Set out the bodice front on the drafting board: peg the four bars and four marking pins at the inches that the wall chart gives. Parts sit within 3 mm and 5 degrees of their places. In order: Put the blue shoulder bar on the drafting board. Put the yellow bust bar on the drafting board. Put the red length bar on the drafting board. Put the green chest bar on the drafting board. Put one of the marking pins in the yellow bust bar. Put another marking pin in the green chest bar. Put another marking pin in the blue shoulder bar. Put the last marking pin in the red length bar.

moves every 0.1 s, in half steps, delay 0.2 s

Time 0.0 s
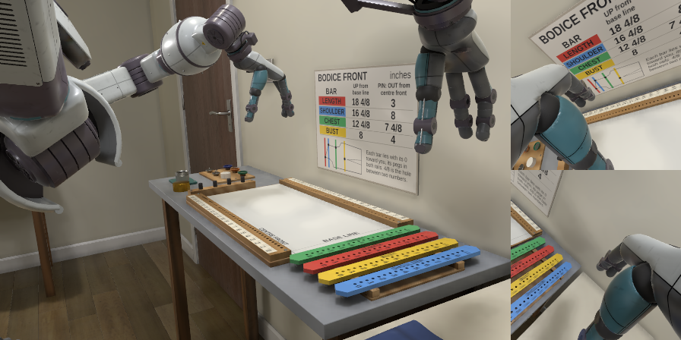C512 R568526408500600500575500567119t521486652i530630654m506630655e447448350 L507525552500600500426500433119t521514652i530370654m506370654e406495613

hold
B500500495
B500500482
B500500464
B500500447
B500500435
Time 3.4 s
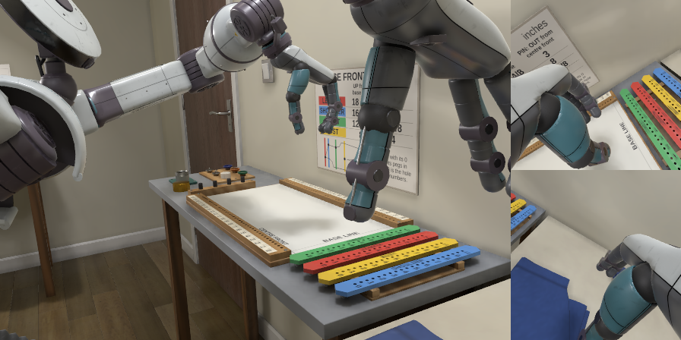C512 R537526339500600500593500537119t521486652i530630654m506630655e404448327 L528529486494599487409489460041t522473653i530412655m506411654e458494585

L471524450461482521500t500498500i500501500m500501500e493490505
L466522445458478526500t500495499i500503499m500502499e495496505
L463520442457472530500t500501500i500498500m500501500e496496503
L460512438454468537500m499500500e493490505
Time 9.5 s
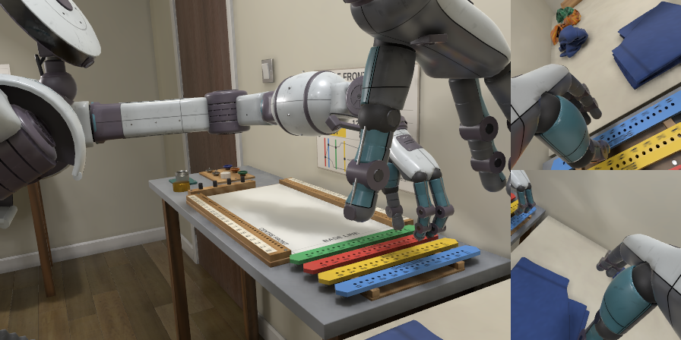C512 R537526339500600500593500537119t521486652i530630654m506630655e404448327 L566569442501600498455503589037t522471653i530413654m506412655e479523550

hold
L502500502
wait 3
L498520498
L495542495
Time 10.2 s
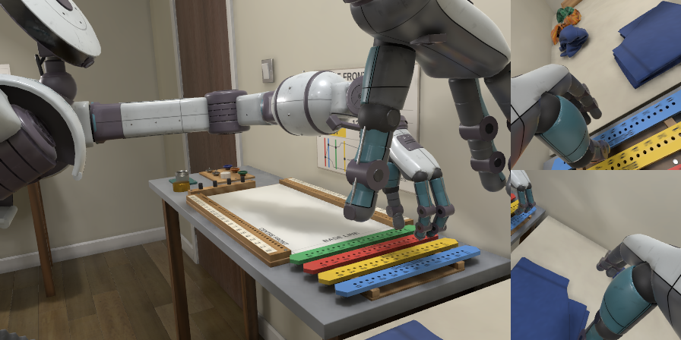C512 R537526339500600500593500537119t521486652i530630654m506630655e404448327 L566569442501600498455503589037t522471653i530413654m506412655e479523550

L494558491498502498500
L498556488
L501548486
L505534483
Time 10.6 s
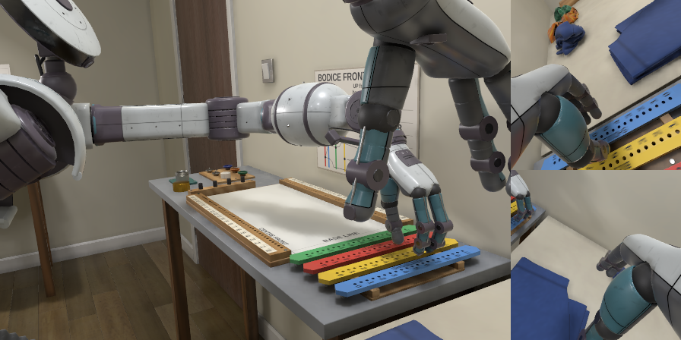C512 R537526339500600500593500537119t521486652i530630654m506630655e404448327 L565577441502600497456504590037t522471653i530413654m506412655e479528550

L507524484e507504480
L508520486e505502483
L506516487
L504514491
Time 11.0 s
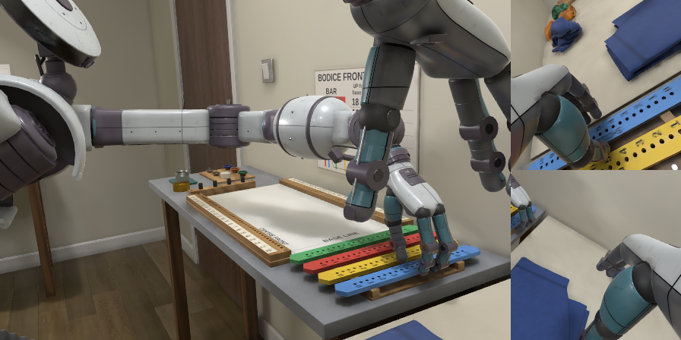C512 R537526339500600500593500537119t521486652i530630654m506630655e404448327 L567585438502600497456504590038t522471653i530413654m506412655e480532546

L503508495
hold
hold
Lt500497500i500503500m500504499
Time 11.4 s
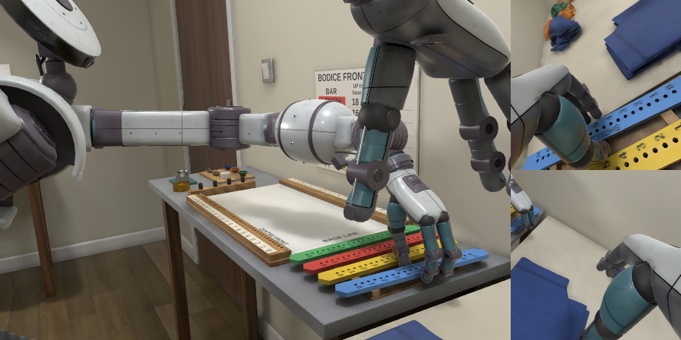C512 R537526339500600500593500537119t521486652i530630654m506630655e404448327 L567587436502600497456504590038t522471653i530413654m506412655e480533545

Lt500495500i500504500m500506499
Li500504500
Lt500501500i500504500m500499500
Lt499500500i500499500m499500500
Lt500493498i500503499m500502499
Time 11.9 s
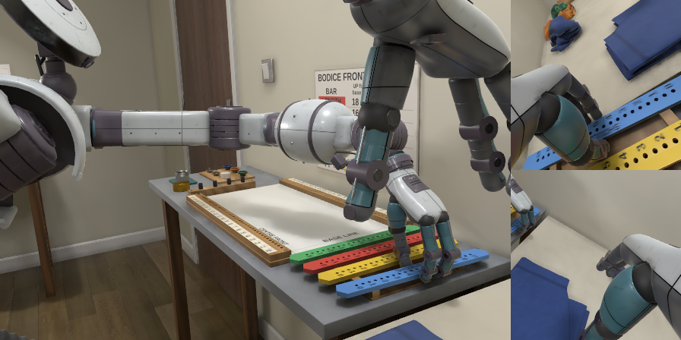C512 R537526339500600500593500537119t521486652i530630654m506630655e404448327 L567586436502600497456504590032t522469653i530417655m506416654e480533545

Lt501485497i500507498m500505499
Lt502482495i500511497m501506498
Lt501484496m500506498
Lm500507498
hold
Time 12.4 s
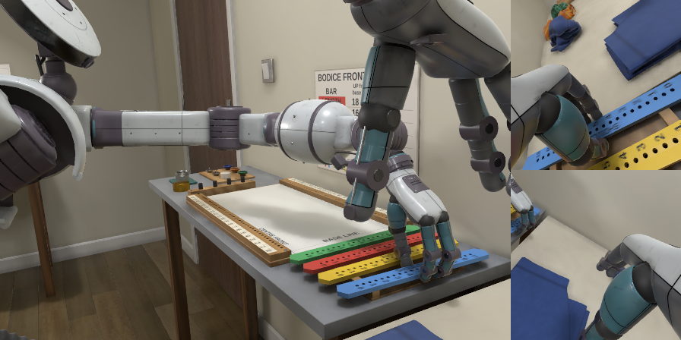C512 R537526339500600500593500537119t521486652i530630654m506630655e404448327 L567586436502600497456504590029t522466653i530418654m506416654e480533545

hold
L500492500
L498482502
L494466509
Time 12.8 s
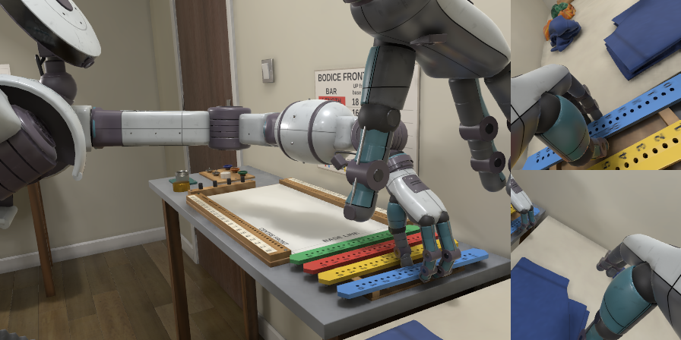C512 R537526339500600500593500537119t521486652i530630654m506630655e404448327 L567586436502600497456504590029t522467653i530418654m506417654e480533545

L488456523
L480454544
L468462567e479478575
L459476587e471482595
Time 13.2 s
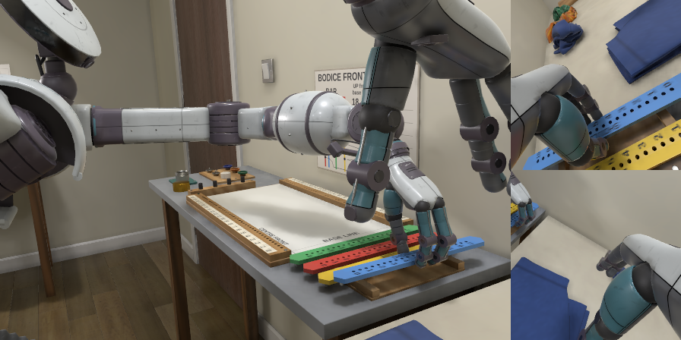C512 R537526339500600500593500537119t521486652i530630654m506630655e404448327 L566580439503600497456504590029t522467653i530418654m506417654e480531547

L453488598e462490603
L450498603500498502500e456502604
L450500605e451504600
L448502605e445506600
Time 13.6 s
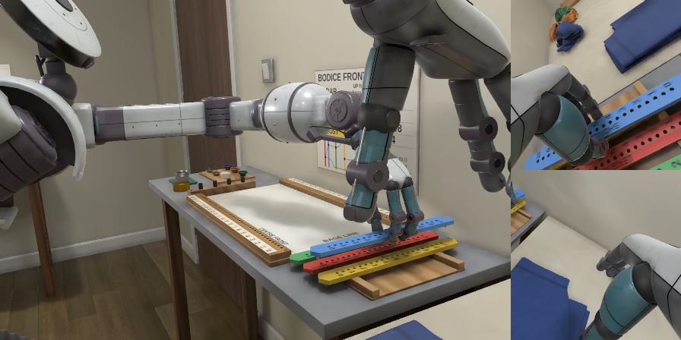C512 R537526339500600500593500537119t521486652i530630654m506630655e404448327 L557575456503600497456504590029t522467653i530418654m506417654e474527565

L448500605e440504596
L448500605e437504591
L448500605e431506590
L448500605500498502500e430504584
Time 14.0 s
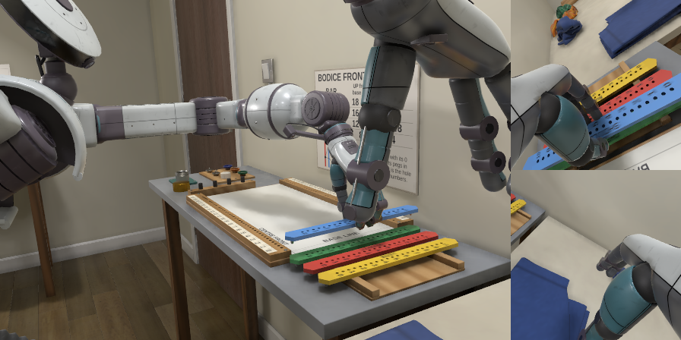C512 R537526339500600500593500537119t521486652i530630654m506630655e404448327 L547575477503600497455504589029t522467653i530418654m506417654e463528585

L448500605e429506578
L448500605e424506575
L448500607e418506574
L448502605e415504570
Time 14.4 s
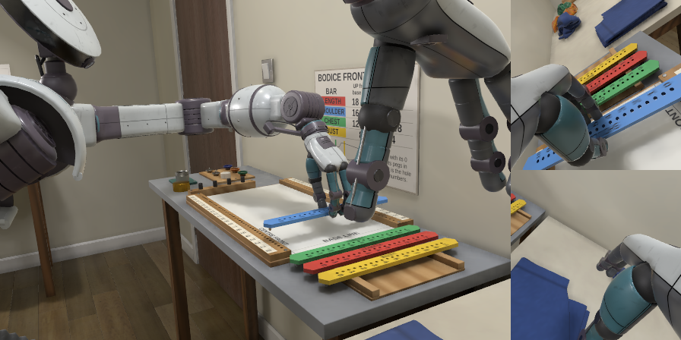C512 R537526339500600500593500537119t521486652i530630654m506630655e404448327 L535575501504600497454504589029t522467653i530418654m506417654e444530607

L448502605499498504500e414506564
L450500605e415504558
L450500607e412504555
L448500605e413506548
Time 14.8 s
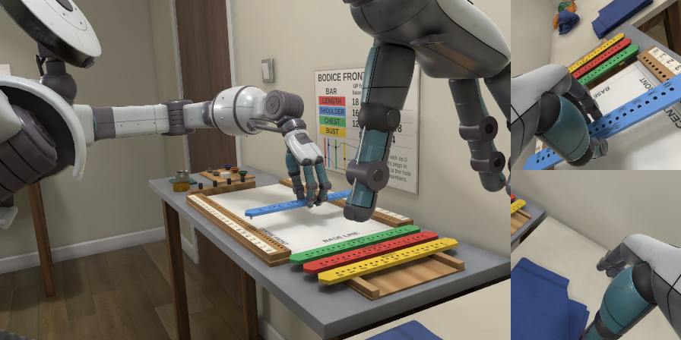C512 R537526339500600500593500537119t521486652i530630654m506630655e404448327 L525575519503600496453505588029t522467653i530418654m506417654e431530617

L448500605e411504545
L448500605500498502500e410500541
L450500607e409498537
L448500607e408500533
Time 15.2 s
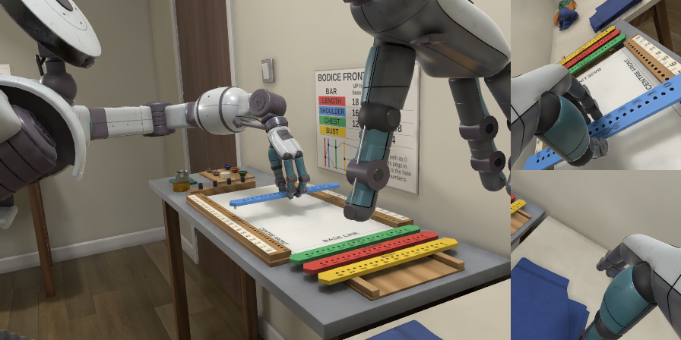C512 R537526339500600500593500537119t521486652i530630654m506630655e404448327 L515575540503600496453505588029t522467653i530418654m506417654e413531627

L450500605e412500528
L449504601e415498524
L453506598500498502500e422498518
L459512585e433502512
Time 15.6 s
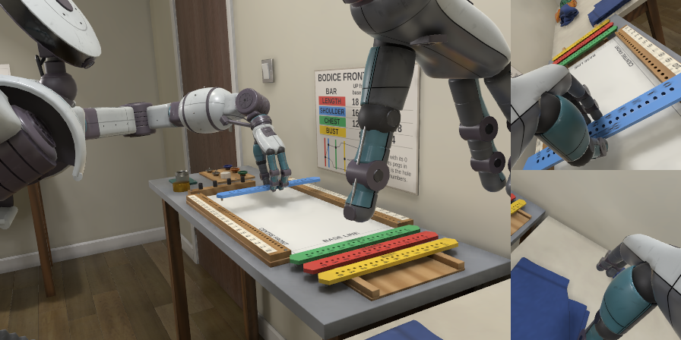C512 R537526339500600500593500537119t521486652i530630654m506630655e404448327 L504575561503600496452505588029t522467653i530418654m506417654e395531634

L466518571e445502510
L476518549
L487514529
L496506511
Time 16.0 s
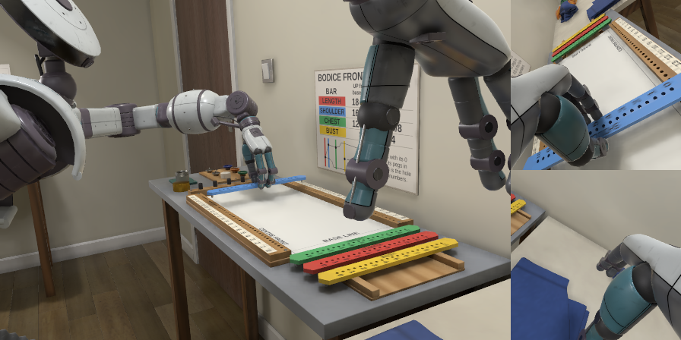C512 R537526339500600500593500537119t521486652i530630654m506630655e404448327 L496578577503600496451505587029t522467653i530418654m506417654e380531637

hold
hold
hold
hold
hold
